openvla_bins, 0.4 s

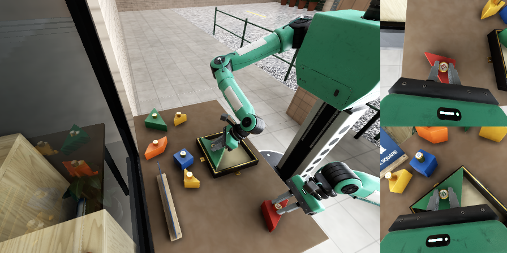R 110 91 784, -63 47 62, 19 -67 71, 24. L 310 281 594, -63 63 46, -15 -68 72, 24. Base. Camera 682, 0 -73 -68

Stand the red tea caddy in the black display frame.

128 129 129 127 129 127 88 128 128 128 128 128 128 0 128 128 128
